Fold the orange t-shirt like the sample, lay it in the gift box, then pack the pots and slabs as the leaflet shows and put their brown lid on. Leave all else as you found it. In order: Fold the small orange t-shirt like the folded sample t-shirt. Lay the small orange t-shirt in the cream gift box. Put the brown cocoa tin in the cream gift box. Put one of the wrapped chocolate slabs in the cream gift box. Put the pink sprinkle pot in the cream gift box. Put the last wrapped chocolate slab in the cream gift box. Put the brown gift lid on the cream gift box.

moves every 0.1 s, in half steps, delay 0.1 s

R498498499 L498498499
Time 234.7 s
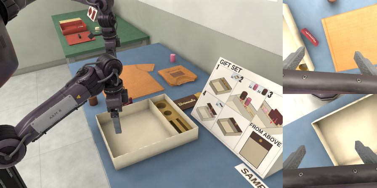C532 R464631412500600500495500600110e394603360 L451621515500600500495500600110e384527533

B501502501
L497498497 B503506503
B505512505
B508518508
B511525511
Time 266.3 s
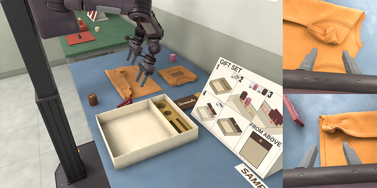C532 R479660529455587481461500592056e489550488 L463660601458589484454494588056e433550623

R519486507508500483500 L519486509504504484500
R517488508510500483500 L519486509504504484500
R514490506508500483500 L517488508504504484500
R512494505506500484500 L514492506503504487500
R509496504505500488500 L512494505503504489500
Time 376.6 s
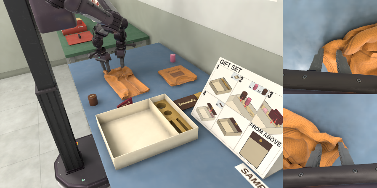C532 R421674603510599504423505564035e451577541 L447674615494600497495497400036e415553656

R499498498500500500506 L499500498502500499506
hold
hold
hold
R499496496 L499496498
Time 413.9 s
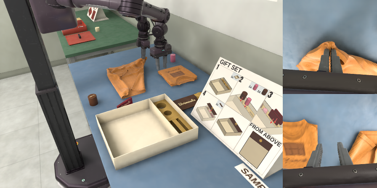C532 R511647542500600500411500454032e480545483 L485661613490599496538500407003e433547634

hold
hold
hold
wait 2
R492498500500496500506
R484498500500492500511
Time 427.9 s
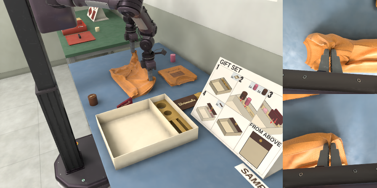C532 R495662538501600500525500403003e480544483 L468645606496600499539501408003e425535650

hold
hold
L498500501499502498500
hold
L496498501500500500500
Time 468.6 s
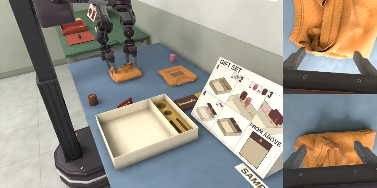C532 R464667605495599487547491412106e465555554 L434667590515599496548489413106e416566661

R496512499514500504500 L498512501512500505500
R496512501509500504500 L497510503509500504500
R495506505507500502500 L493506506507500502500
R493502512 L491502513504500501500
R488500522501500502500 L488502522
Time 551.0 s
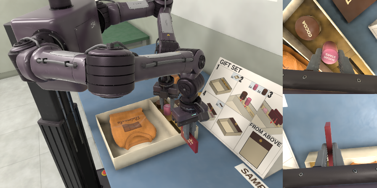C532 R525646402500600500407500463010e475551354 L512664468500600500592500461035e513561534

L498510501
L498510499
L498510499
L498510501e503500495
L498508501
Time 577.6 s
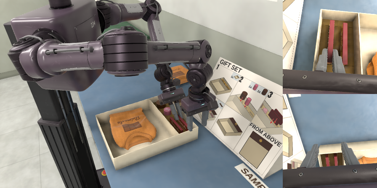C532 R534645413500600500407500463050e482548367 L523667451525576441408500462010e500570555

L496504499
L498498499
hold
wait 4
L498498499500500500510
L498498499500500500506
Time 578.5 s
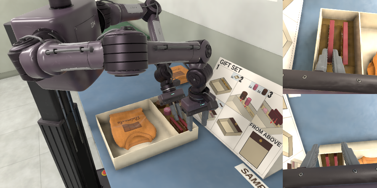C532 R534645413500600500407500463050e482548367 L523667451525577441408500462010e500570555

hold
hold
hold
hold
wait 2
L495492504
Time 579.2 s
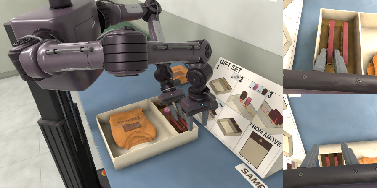C532 R534645413500600500407500463050e482548367 L523667451525576440408500462016e500570555

L493482510
L490470517
L488462522
L485456529
L484452533
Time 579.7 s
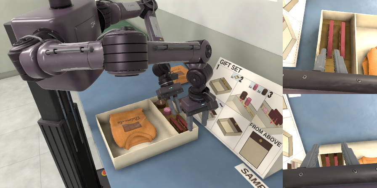C532 R534645413500600500407500463050e482548367 L521659456525576441408500462016e493566562

L484462533501494504500
L485474529503488510500
L489482526503486512500
L491486527504484513500
L493486527504482513500
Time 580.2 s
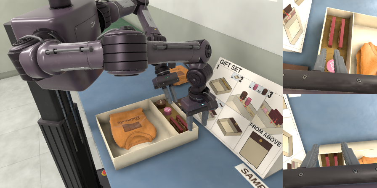C532 R534645413500600500407500463050e482548367 L518652464524579444412494454016e485563569

L495488526504482513509
L494488524504482513500
L496490524504482515518
L498492521504484515500
L502494520504484513526
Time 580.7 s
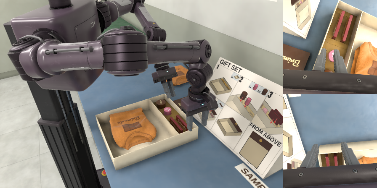C532 R534645413500600500407500463050e482548367 L517649472522585451423484438023e480561572

L503494520504482513500
L503496518504482513514
L504496513503484512500
L505498509503486512509
L504498505503490510500
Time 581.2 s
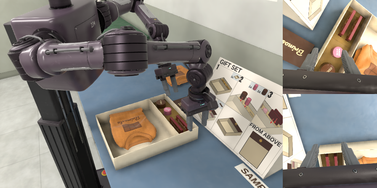C532 R534645413500600500407500463050e482548367 L519648477519588457435478427058e480560572

L502498501502494506500
hold
hold
hold
L499500504501496502500
L500500508501490504500
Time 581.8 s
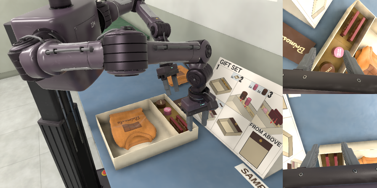C532 R534645413500600500407500463050e482548367 L520648477517589458439476424060e481560572

L502500514502484508500
L503498518503478510500
L504498522503474512500
L505500524504472513500
Re501502504 L506500523504470513500e509490495
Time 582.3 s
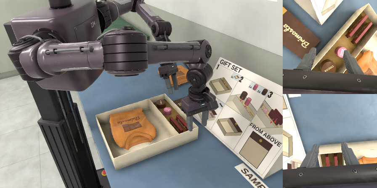C532 R534645413500600500407500463050e482548367 L521648482517591463455473415060e480560572

L506500523504470513500
L506500523504470515500
L506500523504470515500
L508500521504470513500
L507498519504468513500
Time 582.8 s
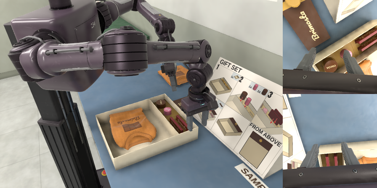C532 R534645413500600500407500463050e482548367 L524649489513595471488473405060e482558571

L509498518504468513500
L511500518505468509500
L509502518505468509500
L511502518502468508500
L511502518504468507500
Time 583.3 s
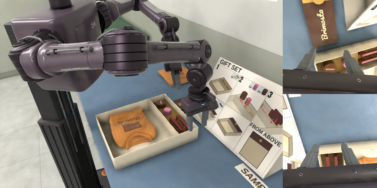C532 R534645413500600500407500463050e482548367 L527649494510597478521476405060e483558570

L511502518505468509500
L511502518505468509500
L511502516504468507500
L513502515502468508500
L513504515502468508500
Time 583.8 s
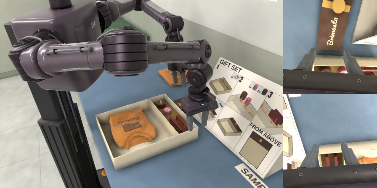C532 R534645413500600500407500463050e482548367 L531650499508598484550482415060e486558568

L514504513504468507500
L514504513504468507500
L513504511505468509500e522492483
L513504509504466507500
L517502508504466505500
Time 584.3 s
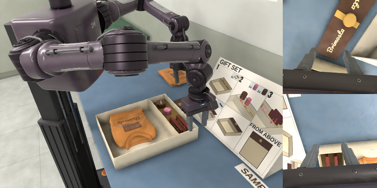C532 R534645413500600500407500463050e482548367 L535652503505599489573489432060e489558566

L517504508502466506500
L518504505503468503500
L518504505502468501500
L518504503502466501500
L517504501503466503500
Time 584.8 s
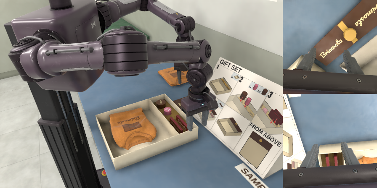C532 R534645413500600500407500463050e482548367 L541653505504600493592494462060e494558562

L519506501503466503500
L521506500503466503500
L521508500502468501500
L521508500502468501500
L521508500503466503500e526500474
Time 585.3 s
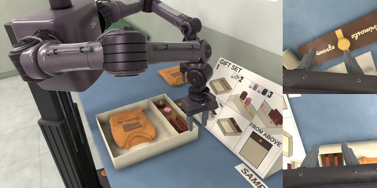C532 R534645413500600500407500463050e482548367 L547655505503600496599497490060e498559558

L520510498501466504500
L522512496501468502500
L521516494502468501500
L521516492502470501500
L518518491502474499500
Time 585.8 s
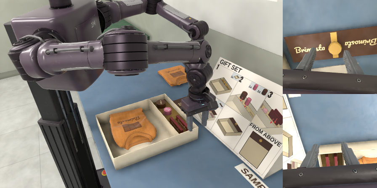C532 R534645413500600500407500463050e482548367 L553659505500600498598500522060e503560552

L514514492502480499500
L510508493502486499500
L503504495
hold
hold
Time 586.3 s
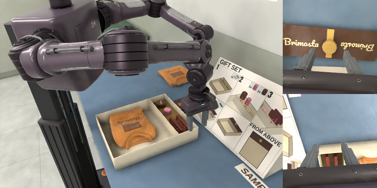C532 R534645413500600500407500463050e482548367 L557663503500600500593500538060e506563548

hold
hold
L498498499500496500500
L498498499500492500500
L498500499500490500500
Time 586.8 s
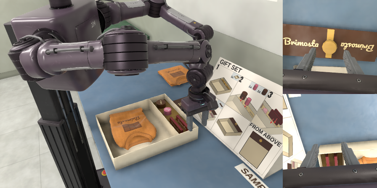C532 R534645413500600500407500463050e482548367 L557663503500600500592500540060e506563548

L498504499500486500500
L498508499500484500500
L496510499500484500497
L496514499500484500500
L498518499500482500496
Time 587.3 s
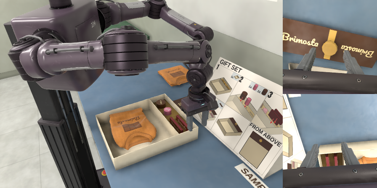C532 R534645413500600500407500463050e482548367 L557665503500600500586500551060e506565547

L498524499500486500500
L498528499500490500500
L498528499500492500500
L498522499
L498510499
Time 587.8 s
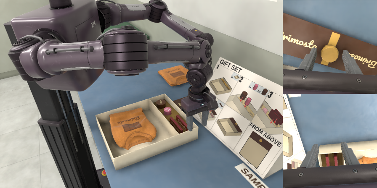C532 R534645413500600500407500463050e482548367 L557673503499600500579501561056e507569545

L496502499501500498497
hold
L498498499500500500500
hold
hold
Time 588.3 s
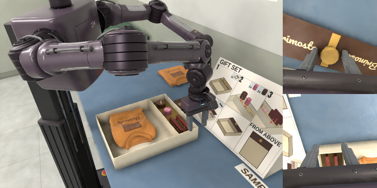C532 R534645413500600500407500463050e482547367 L557674503500600500579500561053e507569545

hold
L496496499500500500460
L496496499500500500460
L498498499500500500460
hold
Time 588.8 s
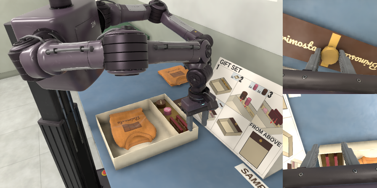C532 R534645413500600500407500463050e482548367 L557674503500600500579500561038e507569545

hold
hold
L498486499e505490495
L496472501
L495458504
L491448505
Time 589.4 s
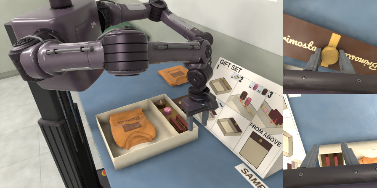C532 R534645413500600500407500463050e482548367 L557670503500600500579500561038e507567546

L485436504
L473432508500502500500
L462438506500504500500
L452452505500508500500
L439468505500512500500
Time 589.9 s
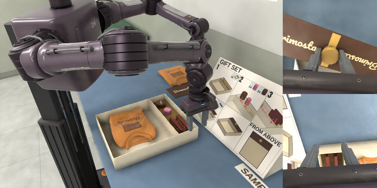C532 R534645413500600500407500463050e482548367 L551654505500600500581500559038e502561554

Re504502507 L428482502500516500500e473490528
L420490497500518500500
L419490494500518500500
L425494490501518502500
L434496487501518502500
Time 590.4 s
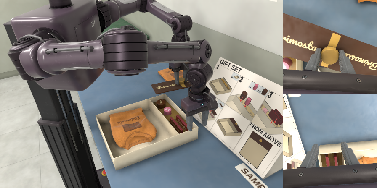C532 R534645413500600500407500463050e482548367 L531650505501600500589500546038e492559563

L444498487501522502500
L452498484500524500500
L456498483500526500500
L458498485500526500500
L461498486500526500500
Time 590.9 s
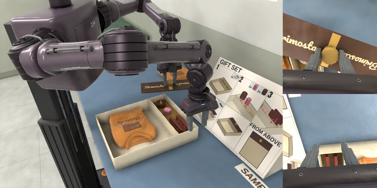C532 R534645413500600500407500463050e482548367 L516650501500600500597500522038e489560566

L463498486500526500500
L465498487500526500500
L470498488500526500500
L473498491500526500500
L476498490500526500500e509494493
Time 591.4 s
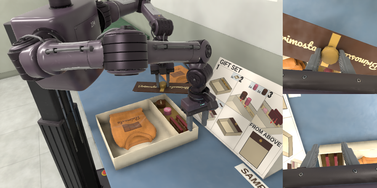C532 R534645413500600500407500463050e482548367 L508650498500600500600500497038e489561566

L481498491500526500500
L485498490500528500500
L489500489500526500500
L492500486502526499500
L495498481502526499500
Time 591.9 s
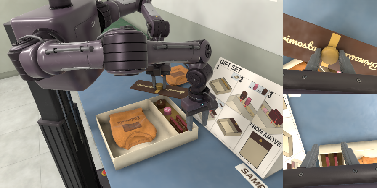C532 R534645413500600500407500463050e482548367 L505651496500600500596500472038e491560564

L497498476500526500500
L500500471500526500500
L502500468500526500500
Re501502504 L503500466499526498500e531488469
L503500466499526498500e533482462
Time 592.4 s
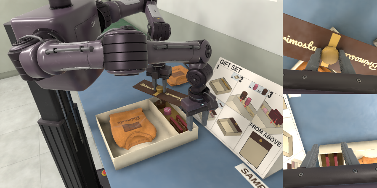C532 R534645413500600500407500463050e482548367 L505651489500600500587500451038e497560559

L506500463500526500500e533484462
L508500462500526500500
L510502460500524500500
L513502457500522500500
L516504448500520500500
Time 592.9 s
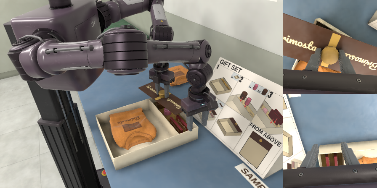C532 R534645413500600500407500463050e482547367 L508652478500600500572500430038e507557546

L521506440499516498500
L520508438499514498500
L519508441500512500500
L516506454500508500500
L510502470500506500500
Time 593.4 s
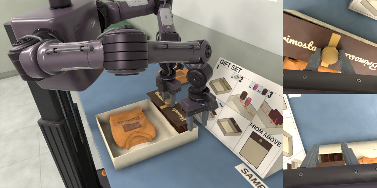C532 R534645413500600500407500463050e482547367 L514654462500600500562500422038e514558531

L504500484
hold
hold
hold
hold
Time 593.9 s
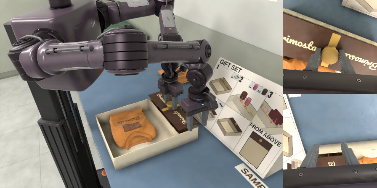C532 R534645413500600500407500463050e482547367 L515655460500600500561500421038e515559529

hold
L498498501
hold
L496498501
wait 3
L498502499
L498506499e503500495
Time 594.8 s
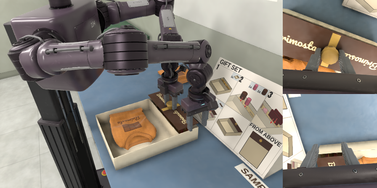C532 R534645413500600500407500463050e482547367 L515655460500600500561500421038e515559529

L498508501e501500498
L498508501e501502498
L498506499
L498506499
L498508499500502500500
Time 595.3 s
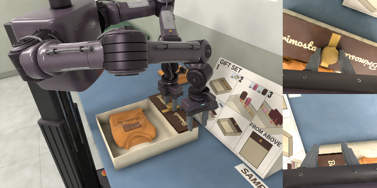C532 R534645413500600500407500463050e482547367 L515657460500600500561500421038e515559528

L498508499
L498506501
L498506501
L498506499
L496506499
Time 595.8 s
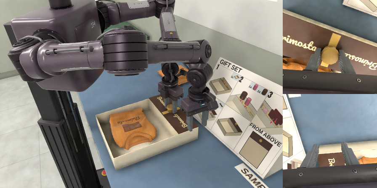C532 R534645413500600500407500463050e482547367 L515659460500600500560500420038e515560528

L496506499
L498498499
hold
hold
L496498501
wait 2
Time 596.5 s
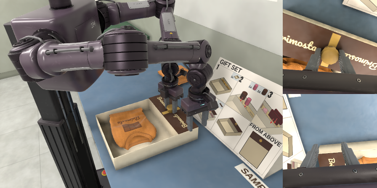C532 R534645413500600500407500463050e482547367 L515659460500600500560500420038e515561528

L498502499
L498508499
L498510499
L498512499
hold
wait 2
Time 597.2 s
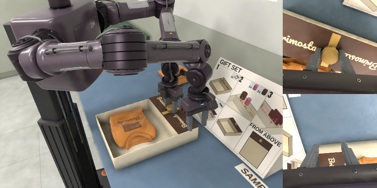C532 R534645413500600500407500463050e482548368 L515659460500600500560500420038e515561528

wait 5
L499498498
hold
L498500499
hold
hold
L496500501500500500524
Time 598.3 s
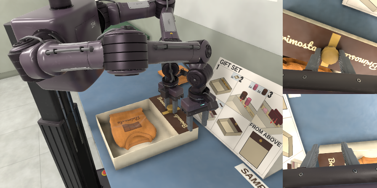C532 R534645413500600500407500463050e482547367 L515659460500600500560500420038e515561528

hold
L498500501
hold
hold
hold
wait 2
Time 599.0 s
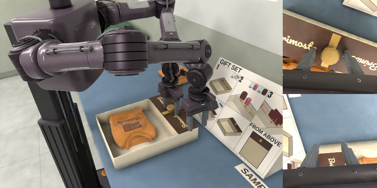C532 R534645413500600500407500463050e482547367 L515659460500600500560500420062e515561528

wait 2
R496496495 L498494499
R495494491 L496488501499500498500
R494492487500498500500 L496474501
R493490481 L496458501
R492486477500498500500 L495448505500502500500e496462509
R491484476500498500510 L493446512500504500508e493450512
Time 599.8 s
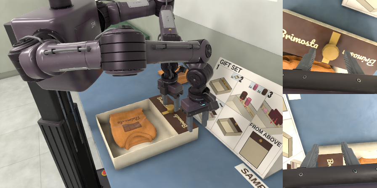C532 R533643409500600500408500462050e480546364 L515653461500600500560499420062e514556530

R491484474500496500500 L491448526500504500500e486450525
R489486476500496500519 L486452539500506500515e479450535
R491486476 L482460549502506499500e476464542
R491484476500498500527 L482468549502506499511e475476544
R491486476500496500500 L482474549500508500500e470474542
